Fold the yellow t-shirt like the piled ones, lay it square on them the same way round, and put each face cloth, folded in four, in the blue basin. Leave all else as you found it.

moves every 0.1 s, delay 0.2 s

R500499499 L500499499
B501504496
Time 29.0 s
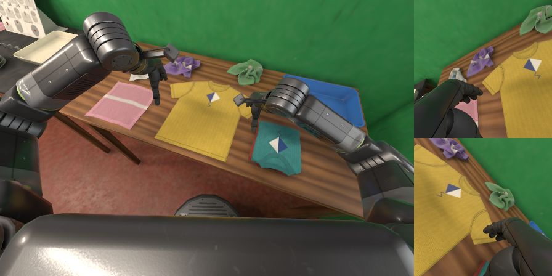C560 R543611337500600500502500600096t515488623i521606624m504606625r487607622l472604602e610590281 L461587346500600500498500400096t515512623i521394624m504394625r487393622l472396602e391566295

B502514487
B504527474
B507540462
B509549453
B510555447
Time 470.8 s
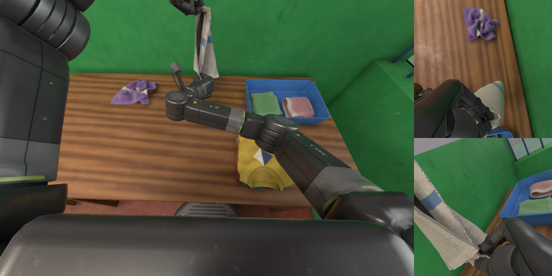C560 R493598377481534592598500521000t514540625i525549625m507551626r490540563l479539557e550591304 L493545387561567542567428517000t514463624i524452625m506452626r490457556l478458551e439524313

Rm498482489r500500497l500500498
Rl500500498
Rr500501497l500500498
Rl500501498
hold
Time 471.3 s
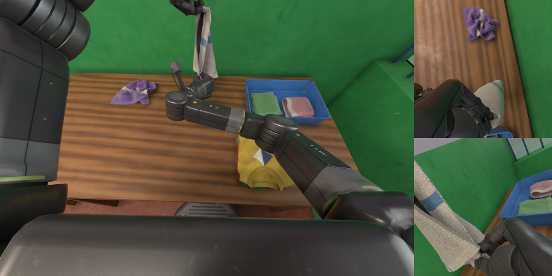C560 R493598377481534592598500521000t513540625i524550625m506551626r490540559l479540553e550591304 L493545387561567542567428517000t514463624i524452625m506452626r490457556l478458551e439524313

Rr500501499l500501499
Rl500501499
Rr499501499
Rr499502499
hold
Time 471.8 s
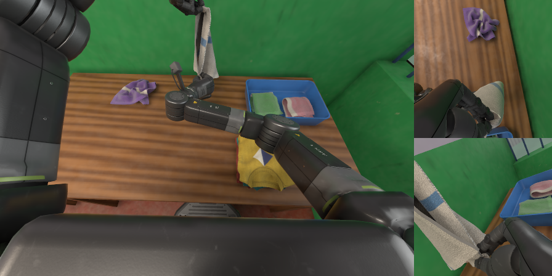C560 R493599377481534592598500521000t513540625i524550625m506551626r490541556l478542551e550591304 L493545387561567542567428517000t514463624i524452625m506452626r490457556l478458551e439524313

hold
hold
hold
hold
R502498498499498499500 L498499498
R504496497498496497500e508502499 L495499496500501501500
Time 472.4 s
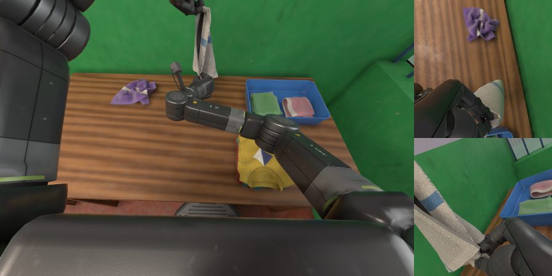C560 R493599377481534592598500521000t513540625i524550625m506551626r490543556l478542551e550591304 L493545387561567542567428517000t514463624i524452625m506452626r490457556l478458551e439524313

R506494496496494495500 L490499495499503502500
R508493494495492493500 L487500493498504503500
R509491493494490491500 L484501492498505503500
R510490493493489490500 L483501491498506503500
R510489492493488490500 L482502491498506503500
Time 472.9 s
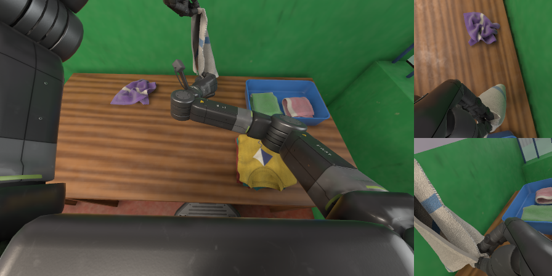C560 R496597375474543587595493532000t513540625i524550625m506551626r490543556l478542551e558590305 L488546385561569538570430514000t514463624i524452625m506453626r490457556l478458551e434525312

R510489492493488490500 L482502490498505504500e485499497
R509489491493488490500 L482503489498505504500e483500496
R509488491493488490500 L483503488498506504500e484499496
R509488490492488491500 L482505488497506504500e484503496
R510488490492489490500 L481505487497506504500e483504496
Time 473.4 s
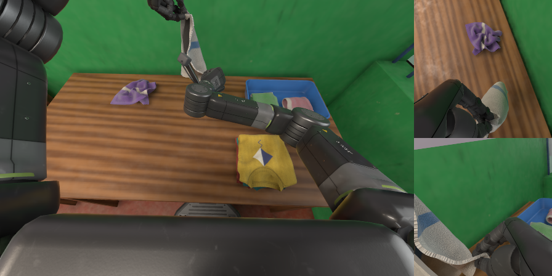C560 R500592371467558574584482552000t513540625i524550625m506551626r490543556l478542551e569585306 L479548380560574530575435510000t514463624i524452625m506453626r490457556l478458551e426525311

R509487490492489490500 L481506486497505503500e480502494
R509488489493488490500 L481508485498505503500e478498492
R508488488492488490500 L482509485498506504500e479499491
R508487488493488490500 L483509484498506504500e481496491
R507487488492488490500 L485509484497506504500e483497491
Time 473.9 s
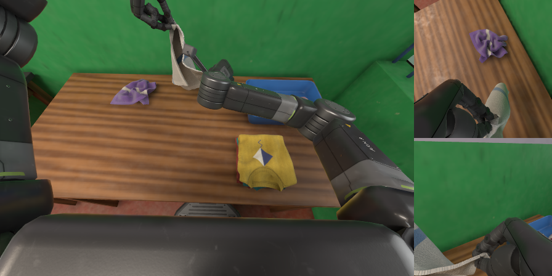C560 R504588365465573559568477570000t514541625i524550625m506551626r490543556l478542551e579578307 L470552373558579521580440505000t514463624i524452625m506453626r490457556l478458551e416525307

R507488488492488490500 L486509484497505503500e483499491
R505488488492488491500 L487510483498505503500e484502493
R505488487493488491500 L487510483498506504500e484502492
R504488487493488490500 L488510482498506504500e486499492
R504489486493488490500 L489511482497506504500e487497491
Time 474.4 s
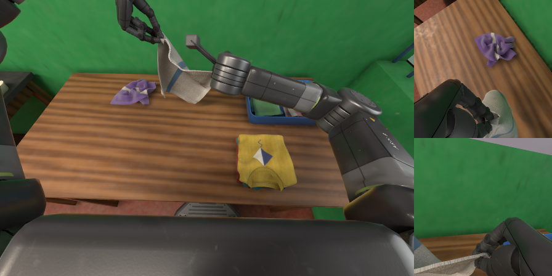C560 R507582359468585541548477585000t514541625i524550625m506551626r490543556l478542551e586570307 L462558365555583513583445499000t514463624i524452625m506453626r490457556l478458551e407525303

R503489486492489490500 L490512482497506503500e487498491
R503489487492489490500 L492511482498506504500e488503493
R502489487492488490500 L493510481498505504500e489504494
R502491486493488490500 L495510481498505504500e490503494
R502491485493488490500 L495510481497505503500
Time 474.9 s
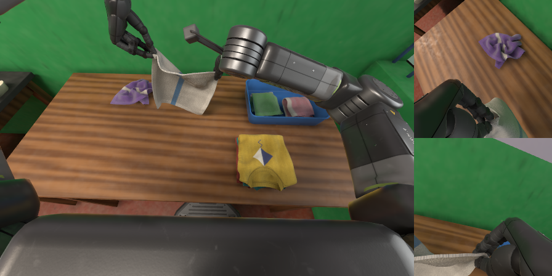C560 R509578352477594524527482595000t514541625i524550625m506551626r490543556l478542551e588562308 L457564356550586504586450493000t514463624i524452625m506453626r490457556l478458551e400525299

R501491485492488490500 L496509480497506503500
R500492485492488490500 L497509480498506504500e492498493
R499492486493488491500e498484502 L498509480498506504500e494493492
R500493486493489491500e499481502 L498508482498505503500e495494494
R501494487494491492500e499481501 L499507483498505503500
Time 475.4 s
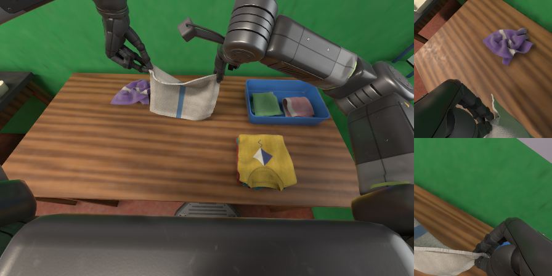C560 R509574345490599508504492600000t514541625i524550625m506550625r490543556l478542551e588555309 L455569347545589496588455486000t514463624i524452625m506453626r490457556l478458551e396525295

R500495489495493493500e499485501 L500505486498504503500
R500496492496494495500e500487500 L500503490499503502500
L500501494
hold
hold
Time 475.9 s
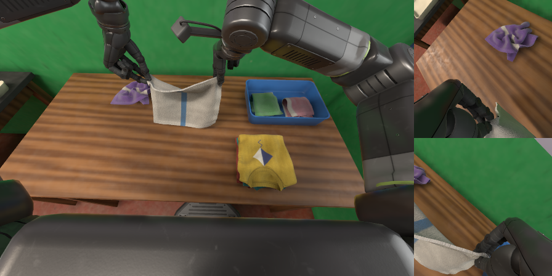C560 R510573340500600500492500600000t514541625i524550625m506551625r490543556l478542551e587548309 L454573341542591492589458482000t514463624i524452625m506453626r490457556l478458551e394525294

hold
hold
hold
hold
hold
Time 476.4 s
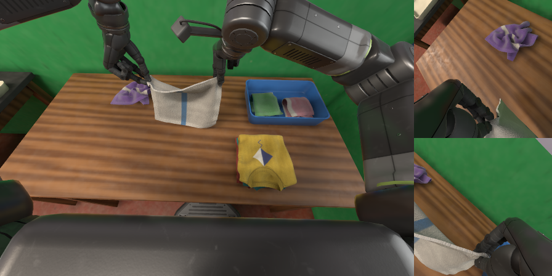C560 R509573340500600500492500600000t514541625i524550625m506551625r490543556l478542551e587548309 L454573341542591492589458482000t514463624i524452625m506453626r490457556l478458551e394525294

hold
hold
hold
hold
hold
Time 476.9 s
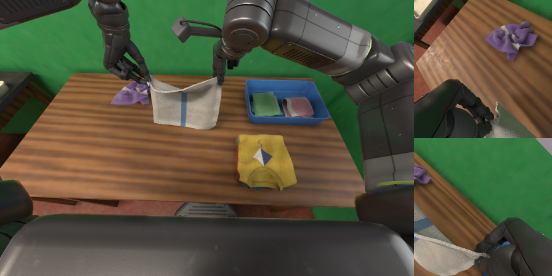C560 R510573340500600500492500600000t514541625i524550625m506551625r490543556l478542551e587548309 L454573341542591492589458482000t514463624i524452625m506453626r490457556l478458551e394525294

hold
hold
hold
hold
hold
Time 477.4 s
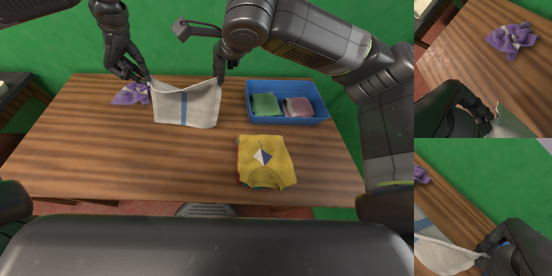C560 R510573340500600500492500600000t514541625i524550625m506550625r490543556l478542551e587548309 L454573341542591492589458482000t514463624i524452625m506453626r490457556l478458551e394525294

hold
hold
hold
hold
hold
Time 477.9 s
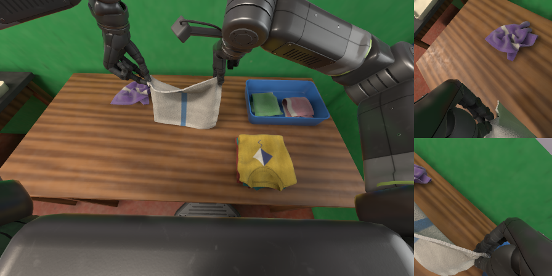C560 R510573340500600500492500600000t514541625i524550625m506551625r490543556l478542551e587548309 L454573341542591492589458482000t514463624i524452625m506453626r490457556l478458551e394525294

hold
hold
hold
hold
hold
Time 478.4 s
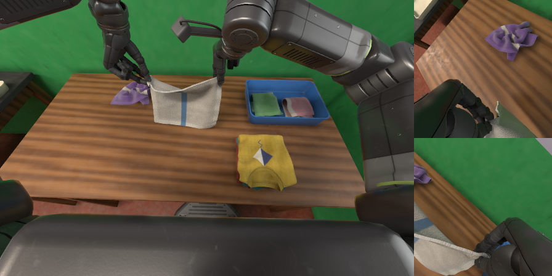C560 R509573340500600500492500600000t514541625i524550625m506551625r490543556l478542551e587548309 L454573341542591492589458482000t514463624i524452625m506453626r490457556l478458551e394525294

hold
hold
hold
hold
hold
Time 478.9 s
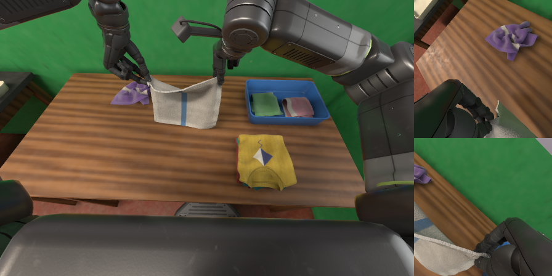C560 R509573340500600500492500600000t514541625i524550625m506550625r490543556l478542551e587548309 L454573341542591492589458482000t514463624i524452625m506453626r490457556l478458551e394525294

hold
hold
hold
hold
R501500498 L501501498
L500505497
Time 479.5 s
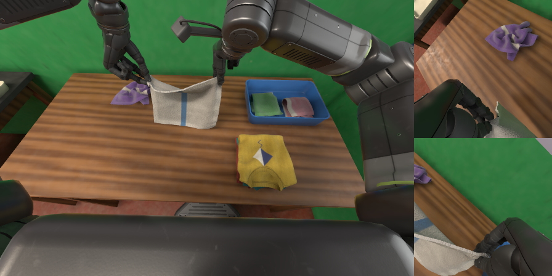C560 R510573340500600500492500600000t514541625i524550625m506550625r490543556l478542551e587548309 L454573341542591492589458482000t514463624i524452625m506453626r490457556l478458551e394525294

R502502498 L499510495
R503503497 L499513494
R503504496 L499516493
R503504496 L498516493
R502504497 L498516492
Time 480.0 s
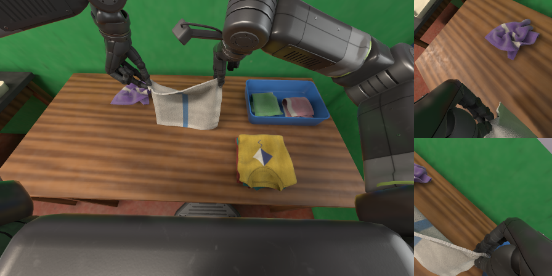C560 R510574339500600500492500600000t514541625i524550625m506551625r490543556l478542551e588549309 L454577340542591492589458482000t514463624i524452625m506453626r490457556l478458551e392527293

R502503497 L499515493
R502502497 L499512494
R502501498 L499508496
L500504497
hold
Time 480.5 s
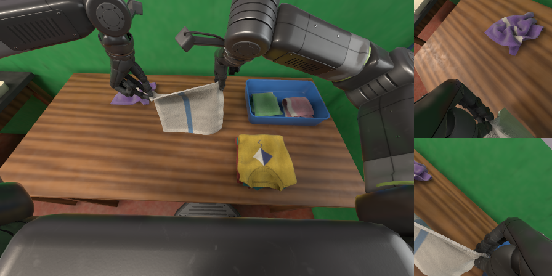C560 R511576338500600500492500600000t514541625i524550625m506551625r490543556l478542551e589550309 L453585337542591492589458482000t514463624i524452625m506453626r490457556l478458551e390531293

hold
R501499498
hold
hold
hold
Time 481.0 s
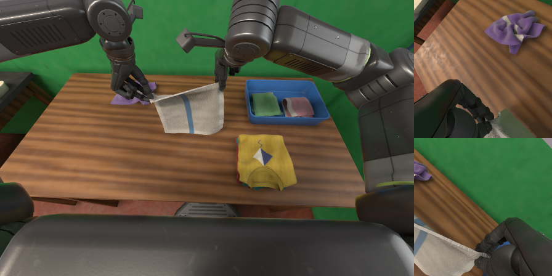C560 R511576338500600500492500600000t514541625i524550625m506551625r490543556l478542551e589550309 L452586337542591492589458482000t514463624i524452625m506453626r490457556l478458551e390531293

hold
hold
hold
R495500500 L496500500
R490502501 L490501500
R484505502 L485504502
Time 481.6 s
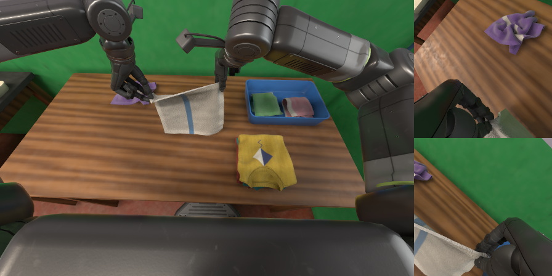C560 R511576338500600500492500600000t514541625i524550625m506551625r490543556l478542551e589550309 L452586337542591492589458482000t514463624i524452625m506453626r490457556l478458551e390531293

R484507505 L484507504
R488511508 L489512509
R496515512 L495515513
R500519516 L500519516
R502521520 L501521519
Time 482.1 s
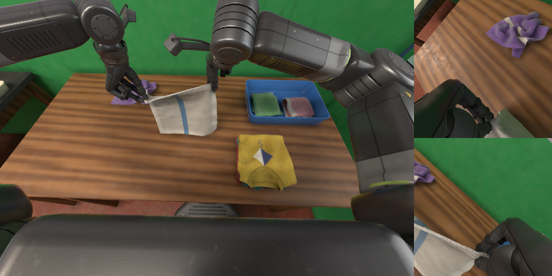C560 R504580341500600500492500600000t514541625i524550625m506551625r490543556l478542551e584553311 L446590340542590491589457482000t514463624i524452625m506453626r490457556l478458551e388534291

R502522521 L501521520e510506511
R501520520 L501519521
R501519520 L501517520
R502518520 L502517520
R502518520e499506500 L502516520
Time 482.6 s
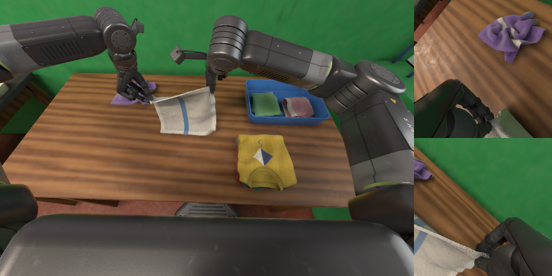C560 R504591351500600499492501600000t514541625i524550625m506551625r490543556l478542551e583559310 L446600349542590491589457482000t514463624i524452625m506453626r490457556l478458551e392538296

R503518521 L502515520
R503517521 L502515519
R503517520 L502515519
R503519519 L503517521
R503521519 L503517522
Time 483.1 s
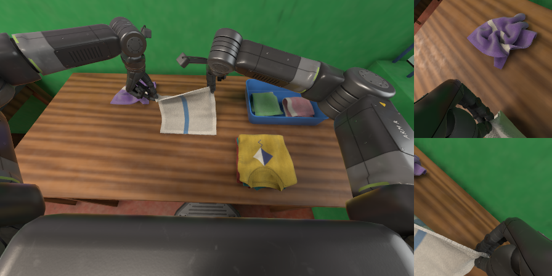C560 R505600362500600499492501600000t514541625i524550625m506551625r490543556l478542551e581562310 L447608360542590491589457482000t514463624i524452625m506453626r490457556l478458551e398542301

R503521516501500500500 L504517519e517507511
R504521511502500500500 L504516513
R504521499505500500500 L503515501
R504521487508500500500 L502513490
R503520478510500500500 L502511482
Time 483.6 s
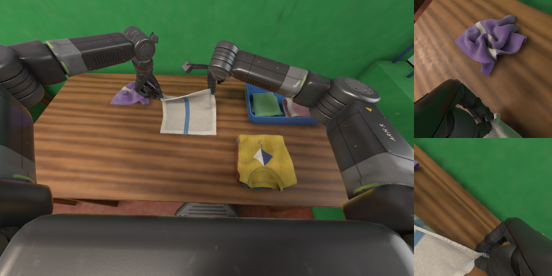C560 R506611370500600501492499600000t514541625i524550625m506551625r490543556l478542551e581568309 L448618369542590491589457482000t514463624i524452625m506453626r490457556l478458551e404547306

R502518474511500500500e513515491 L502511479501499500500
R502518474510500500500e511514492 L502511479500498500500
R502518476509500500500 L502510481500496500500
R502516478508500500500 L501509483500496500500
R501513479507500500500 L501508484500497500500
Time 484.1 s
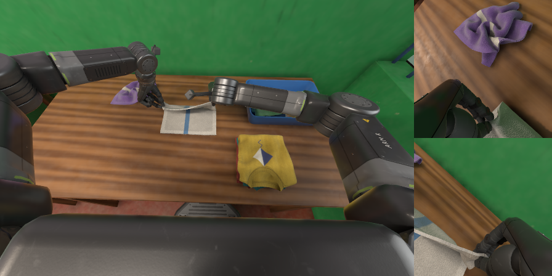C560 R507621360500598518492482598000t514541625i524550625m506551626r490543556l478542551e587576305 L449624361542591493589457484000t514463624i524452625m506453626r490457556l478458551e400549303

R501510482505500500500 L501506486499497500500
R501507487504500500500 L501504489
R501503493 L501502494
hold
hold
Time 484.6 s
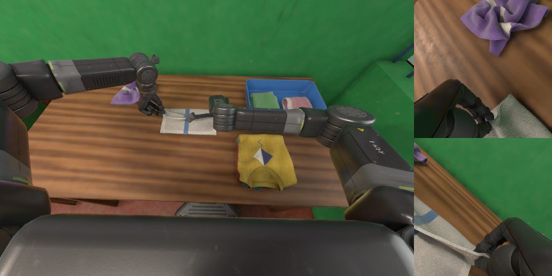C560 R508627353500596528492473596000t514541625i524550625m506551626r490543556l478542551e588581302 L449628354542590494590457489000t514463624i524452625m506453626r490457556l478458551e397550302

hold
hold
R500500496 L501499497501499501500
R501502492501500500500 L501501493
R501506487502500500500 L501504488500499501500
R502508483503500500500e501506496 L501506484500498501500e497500498
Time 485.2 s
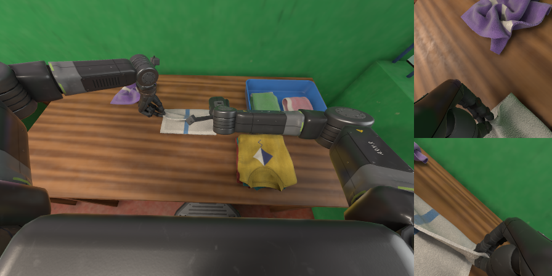C560 R507628351500596528492472596000t514541625i524550625m506551626r490543556l478542551e588582302 L449628353542591495590458489000t514463624i524452625m506453626r490457556l478458551e397550301

R501509481504500499500e501507496 L501508483500498501500e497500498
R501510480e501509495 L501508484500498501500
R501511480502500500500e501510494 L502510483500497502500
R502510482502500500500e501509495 L502510484500497503500
R502508486 L502508487500497503500
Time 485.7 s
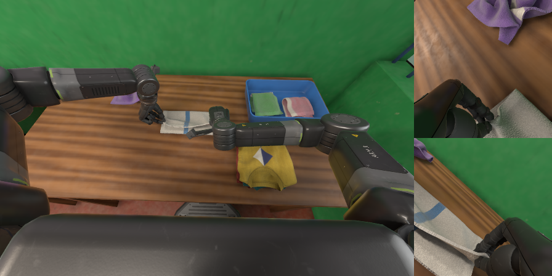C560 R508633343501595532492468594000t514541625i524550625m506551626r490543556l478542551e589586300 L449633346540592497591460492000t514463624i524452625m506453626r490457556l478458551e395551300

R501505490501500500500 L502505491
L502502495500499501500
R501500497
R501499499
hold
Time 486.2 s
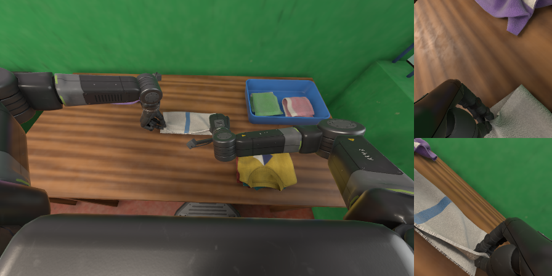C560 R508635339501594534492466594000t514541625i524550625m506551626r490543556l478542551e589588299 L450635342538593498592462495000t514463624i524452625m506453626r490457556l478458551e396552301

hold
L498496499
L496494499
hold
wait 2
L500499500
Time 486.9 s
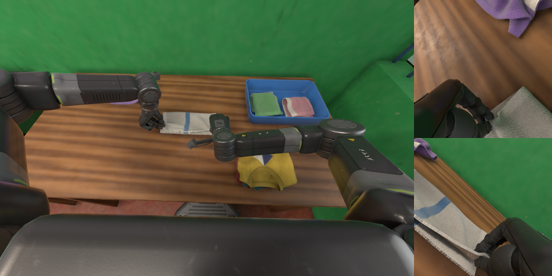C560 R508635339501594534492466594000t514541625i524550625m506551626r490543556l478542551e589588299 L449634342538593498592462495000t514463624i524452625m506453626r490457556l478458551e395552300

hold
Rt505532484i495485493m498485491r500500501l500500501 Lt505471486i495514493m498514490r500500501l500500501
Rt503512494i498500499m500500497r500499502l501498502 Lt503488495i499497500m500498497r500501502l500500503
Rt501488499i501515501m500516500r500498505l501499505 Lt501509500i501484501m500484500r500502505l500501505
Rt501479500i501522500m499518500r500498508l501498504 Lt501518501i501479500m500481500r500502508l501502504
Rt500476500i500520498m500522500l500499503 Lt499521501i499481499m500480499r500502507l501501503
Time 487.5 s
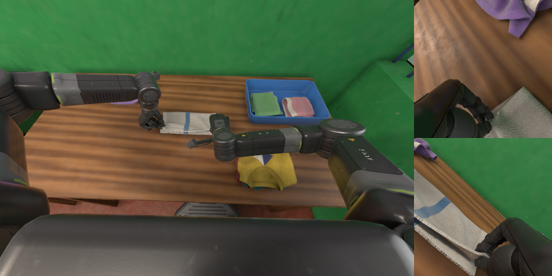C560 R508635339501594534492466594000t515541624i523552626m507552625r490542557l478541552e589588298 L449634342538593498592462495000t515462623i524448626m507449626r490458557l478458552e395552300

Rt500486500i499512499m500512500r500499505l500500502 Lt500513501i499487499m500487500
Rt500496500i500503500m500505500r500500502l500500502 Lt500503501i499495500r500500502l500500502
Rr500500502 Lt500499500i500499500
Ri500499500m500499500r500500501l500500502 Lr500500501l500500502
Rm500499500 Lt500499500
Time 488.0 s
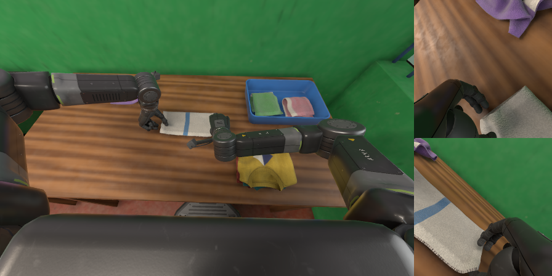C560 R508635339501594534492466594038t515520624i524573626m506574625r490540566l478540558e589588298 L449634342538593498593462495038t515479624i523427625m506427625r490460565l478460558e395552300

Ll501500501
Rl501499501 Ll501501501
hold
L500498499
R501496499 L499496499
R501493499499500500500 L499493499
R501488499498500500500 L498489499500501500500
R501484498497500500500 L497485499
R501482498496500500500 L496483500501502500500
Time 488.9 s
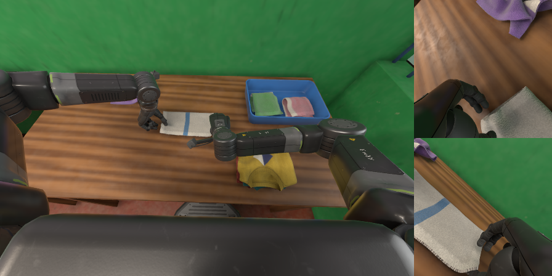C560 R508634338501594533492467594038t515520624i524573625m506573625r490540566l479539559e589587299 L448633342538593497593462495037t515479625i523427625m506427625r490460566l479461559e394551299

R502481498496500500500 L496483500
R502482499496500500500e502488505 L496483499500501500500
R502483499496500501500e502488505 L496483499500501500500
R501485499497500501500 L497487499
R501490498498500500500 L498491499500501500500
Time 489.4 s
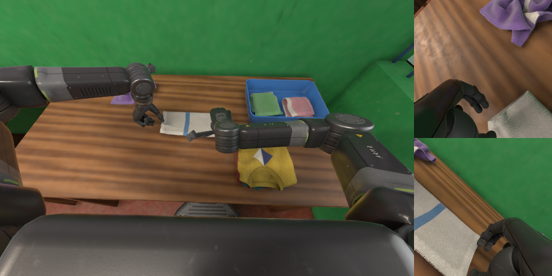C560 R509626338501596527492473596038t515520624i524573625m506573625r490540566l479539559e590583300 L446626342538593497592462493037t515479625i523427625m506427625r490460566l479461559e392548297

R501494499
hold
hold
hold
R498498500499498500500t500494500i500506500m500506500 L497496500500503501500
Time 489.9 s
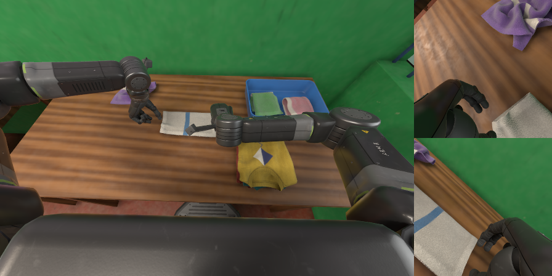C560 R509622338501597524492476597038t515520624i524573625m506573625r490540566l479539559e591580302 L445622342538593497592462492037t515479625i523427625m506427625r490460566l479461559e390546296

R496496500499495499500t500489500i500512500m500512500 L493493500501505502500
R494494502498492499500t500485500i500515500m500515500 L487489501501509502500
R492494502498489498500 L484487502501512503500e490492490
R491494504497487498500 L480485503502514503500e488489487
R489495504497485498500 L479484503502515504500
R489495504497485498500 L478484504502516504500
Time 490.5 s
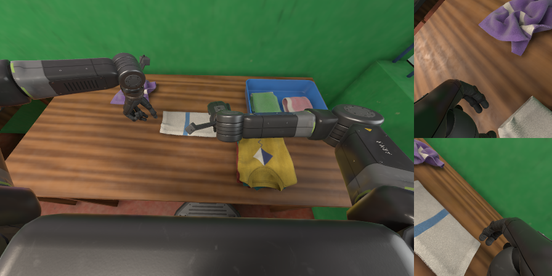C560 R506620339500598521479479596067t515506624i524588625m506588625r490540566l479539559e591577303 L439618343534594493591465479037t515479625i523427625m506427625r490460566l479461559e387543292

R489495503497485498500 L479485504502516504500
R489496504496485498500 L479487504502516504500
R489496504496485498500e500486504 L479488504502516504500
R490497504497484498500e500486504 L480489505502516504500
R490497504497484498500 L480490505502516504500
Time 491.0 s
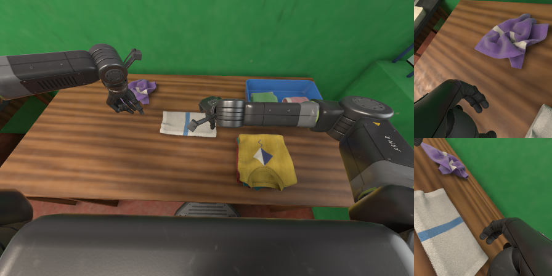C560 R500619341499599515455486588069t515505624i524589625m506589625r490540566l479539559e591572305 L428612345525596488584472453037t515479625i523427625m506427625r490460566l479461559e381541285

R490499503496485498500 L481493505502516504500
R489498503497485498500 L481494506502516504500
R489499503497485499500 L481497505503516503500
R490500503498485499500 L482498505504516502500
R491501503498485499500 L482498505504516502500
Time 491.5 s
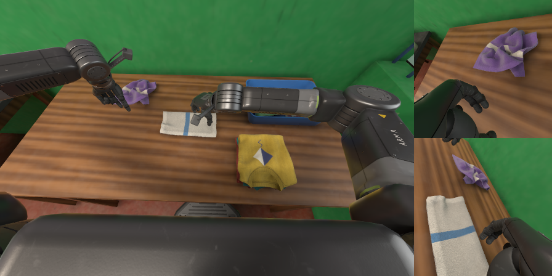C560 R495618343500600509432493573069t515505624i524589625m506589625r490540566l479539559e589567307 L417609348515598485569479431037t515479625i523427625m506427625r490460566l479461559e376541278

R491502503498485499500 L483498506504516502500
R491503504498484500500 L483498507505516502500
R491505503498484500500 L483499507505516502500
R490506503499485500500e489496505 L483499507504516501500
R490506503499485500500 L483499508504516501500
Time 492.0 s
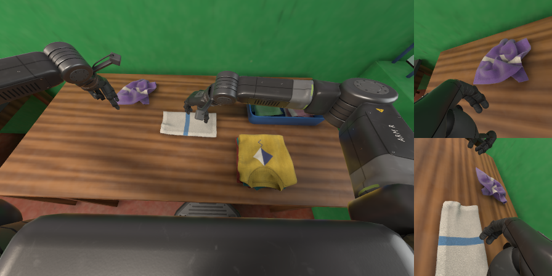C560 R489620345500600505415497553069t515505624i524589625m506589625r490540566l479539559e586565309 L408609352508599488548486413037t515479625i523427625m506427625r490460566l479461559e372544270

R491507503499485500500 L483499508505516502500e494501489
R491509502498484500500 L484499509505516502500
R491510503498484500500 L485499509505516502500
R491510503499484499500 L485500509504516502500
R492510502499486499500 L486501508504515501500
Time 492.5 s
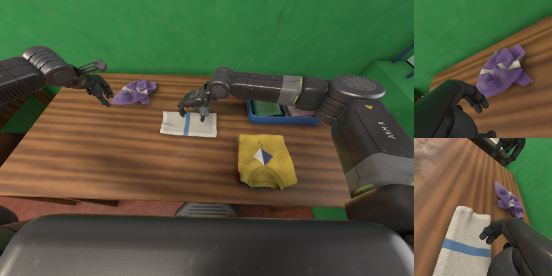C560 R484624346499600502404498529069t515505624i524589625m506589625r490540566l479539559e579566311 L399609357503600494523493403037t515479625i523427625m506427625r490460566l479461559e369545265

R493509502499487500500 L488500508504513501500
R495507501499490500500 L491499506503510501500
R497505501500492500500 L494499504502508501500
R499502500500496500500 L497499502
hold
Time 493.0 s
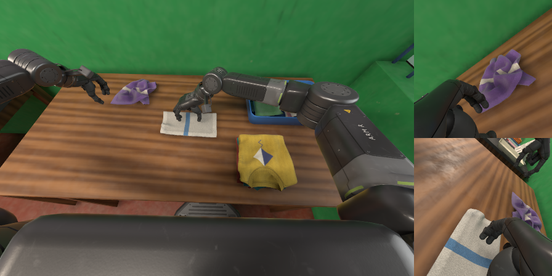C560 R480629348500600500400500508069t515505624i524589625m506589625r490540566l479539559e572570311 L393610361500600499500499400037t515479625i523427625m506427625r490460566l479461559e369546263

L501498499501500500500
hold
hold
R500501499
R501504499
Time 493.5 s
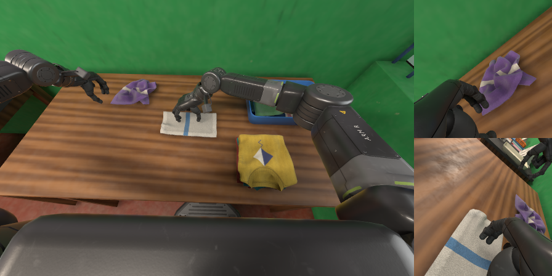C560 R480630348500600500400500506069t515505624i524589625m506589625r490540566l479539559e572571311 L392610361500600500498500400037t515479625i523427625m506427625r490460566l479461559e369546263

R501507499
R501510499
R501511499
R501512499
R501512500
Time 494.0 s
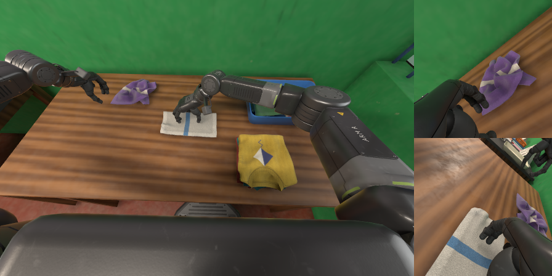C560 R480633348500600500400500506069t515505624i524589625m506589625r490540566l479539559e571573311 L392610361500600500498500400037t515479625i523427625m506427625r490460566l479461559e369546263

R501511499
R501509499
R501506499
hold
hold
